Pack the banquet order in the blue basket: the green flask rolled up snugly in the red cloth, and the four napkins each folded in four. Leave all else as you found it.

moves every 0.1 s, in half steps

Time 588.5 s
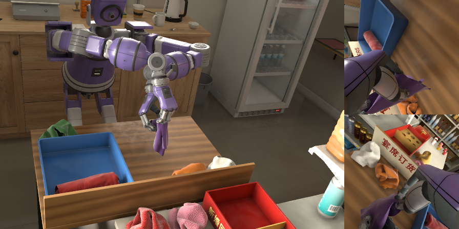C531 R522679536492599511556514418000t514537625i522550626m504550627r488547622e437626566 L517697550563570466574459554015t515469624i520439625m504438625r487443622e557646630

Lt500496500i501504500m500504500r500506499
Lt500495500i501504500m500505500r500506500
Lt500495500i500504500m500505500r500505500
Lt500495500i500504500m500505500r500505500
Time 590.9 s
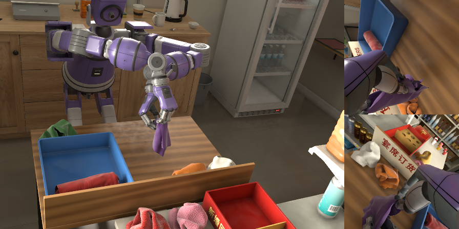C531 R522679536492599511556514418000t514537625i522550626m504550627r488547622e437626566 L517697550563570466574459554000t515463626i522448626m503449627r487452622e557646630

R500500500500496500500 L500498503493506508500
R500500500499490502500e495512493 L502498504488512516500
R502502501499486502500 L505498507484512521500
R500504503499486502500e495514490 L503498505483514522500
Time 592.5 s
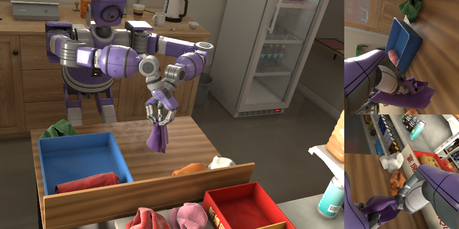C531 R522680537491600500591508460000t515537625i522550626m504550627r488547622e430635559 L516695553525580445592499540000t515463626i522448626m503449627r487452622e564652650

R499502502497470497500 L499496504505502507500
R499502502498472496500 L499496504503502505500
R500502503498470496500 L499494504505502507500
R499504502498470496500 L498494506506502505500
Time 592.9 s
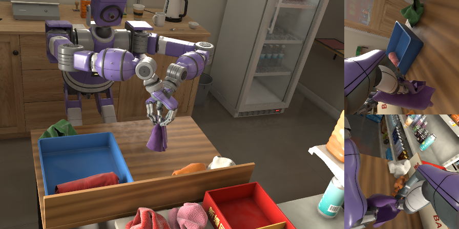C531 R522681537494600497598505481000t515537625i522550626m504550627r488547622e429638558 L516694554520583448592502539000t515463626i522448626m503449627r487452622e564651651

R499504502498470496500 L498494506506502505500
R497504503500472497500 L498494506506504505500
R499502504500472497500 L499494504512502508500
R500504503501470498500 L497492503518500507500
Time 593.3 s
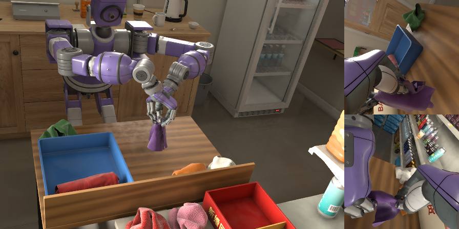C531 R521682538497600495600503501000t515537625i522550626m504550627r488547622e428642557 L515693555516587454593503538000t515463626i522448626m503449627r487452622e564651650

R499506502504470498500 L497490503523500507500
R499506502504472498500 L497490503526500507500
R499504502504472498500 L497490503525500508500
R500504503504470498500 L496490505525502508500
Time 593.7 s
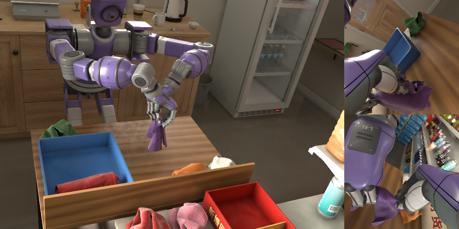C531 R521682538499600497598502520000t515537625i522550626m504550627r488547622e431646558 L514691556512594467593502538000t515463626i522448626m503449627r487452622e563649645

R500506503504470498500 L496490505525502508500e491486471
R500506503504472498500 L497490503523500507500e491484474
R499504502503482500500 L499492502516500503500
hold
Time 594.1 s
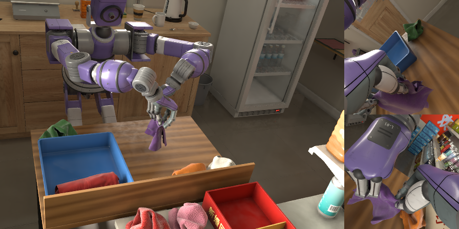C531 R521684538500600500593500537000t515537625i522551626m504550627r488547622e436648560 L514689558507598482593500537000t515463626i522448626m503449627r487452622e561647640

hold
R500500500
hold
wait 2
Rr500501500
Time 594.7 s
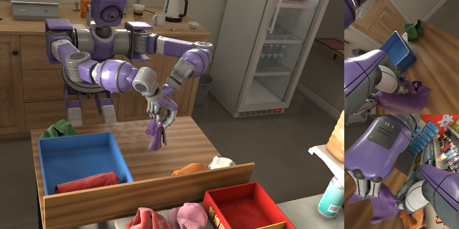C531 R521683538500600500593500537000t515537625i522551626m504550626r488547622e436648560 L514689558507598482593500537000t515463626i522448626m503449627r487452622e561647640

Rt501512496i498496498m500499498r499506500
Rt501498499i499509500m500512500r499513500
Rt500488500i499517500m500515500r500516500
Rt500485501i500517500m500518500r500518500
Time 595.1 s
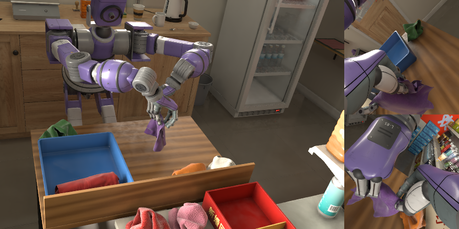C531 R521683538500600500593500537016t515531624i521562626m504562626r487561622e436648560 L514689558507598482593500537000t515463626i522448626m503449627r487452622e561647640

Rm500510499r501510500
Rt500496500i500504500r500506500
hold
hold
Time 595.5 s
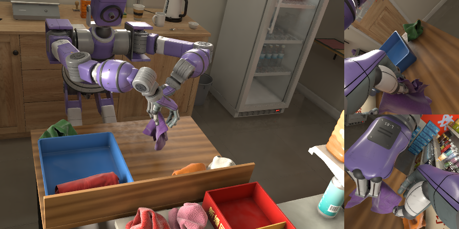C531 R521683538500600500593500537030t515524624i521570626m504569625r487570622e436648560 L514689558507598482593500537000t515463626i522448626m503449627r487452622e561647640

hold
hold
hold
hold
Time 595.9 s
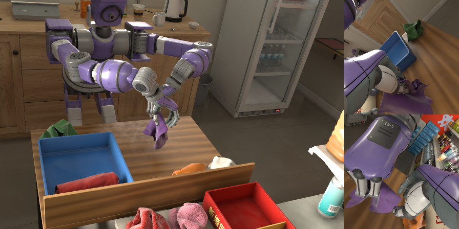C531 R521683538500600500593500537030t515524624i521569626m504569625r487570622e436648560 L514689558507598482593500537000t515463626i522448626m503449627r487452622e561647640

hold
R500498500 L499500502
R499482492e510478506 L499500504
R497464482 L499498507
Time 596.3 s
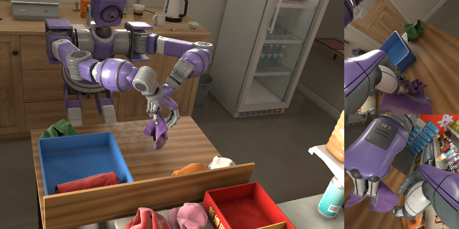C531 R521681537500600500593500537030t515524624i521569626m504569625r487570622e437646561 L513689558507598482593500537000t515463626i522448626m503449627r487452622e561647640

R490458478504512501500 L501492511500496500500
R479468479511522502500 L505484515500494500500
R464474477514528502500 L513470519502492501500
R459478475516530503500 L519460521502492501500
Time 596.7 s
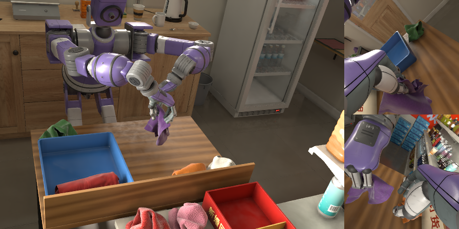C531 R517675534499600506597499526030t515524624i521570626m504569625r487570622e435642560 L515686561508598483591500541000t515463626i522448626m503449627r487452622e562646644

R456480475515530505500 L520452520502492501500
R456484478516530503500 L520452517502492501500
R459486480516528500500 L515456510502488501500
R466488484518526497500 L509464505503484500500
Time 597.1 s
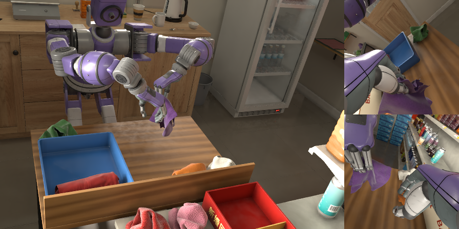C531 R508672529500598517600499505030t515524624i521569626m504569625r487570622e424642555 L518677564508598484588501547000t515463626i522448626m503449627r487452622e563643648

R468490488520526496500 L506468502504478501500e499480510
R468492491522524496500 L504468501503476503500e499478513
R468492494522524496500 L504468501502476501500
R469492497521524494500 L503470500502476501500
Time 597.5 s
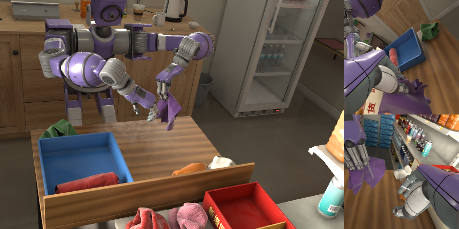C531 R502669528509594533599497484030t515524624i521569626m504569625r487570622e415644552 L520669565509599488578500562000t515463626i522448626m503449627r487452622e562639650

R467492498521526494500e441506489 L503472500502474501500
R467492501521524494500e440506493 L502472501503474503500
R470494504521524494500e444508494 L503472503503476503500
R472496505521524494500e444510497 L504472501502476501500
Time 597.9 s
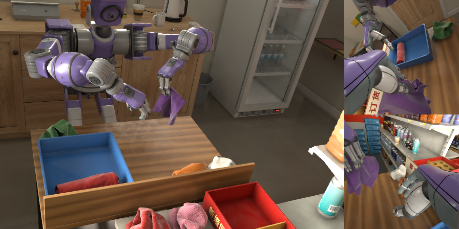C531 R496668529519588544594496466030t515524624i521569626m504569625r487570622e402645551 L520663565509599491566500575000t515463626i522448626m503449627r487452622e562636651

R473498506521524494500e446508498 L503474500502474501500
R477496509521524494500 L501474498502474501500
R481500510524524494500 L500474500503476503500
R485498511522524493500 L500470500502476501500
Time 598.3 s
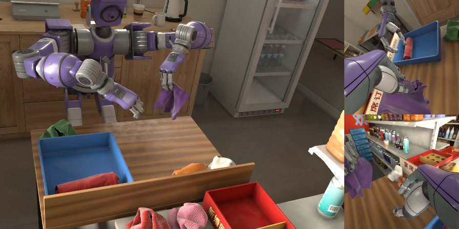C531 R492667531532579553587499450030t515524624i521569626m504569625r487570622e392647550 L521658565509599494551500586000t515463626i522448626m503449627r487452622e561633651

R488502511519522490500 L501474498500472503500
R488502514516522488500 L501474498502468504500e497492495
R490502515515520486500 L500474497500468506500
R491502516515520486500 L500476497500468506500
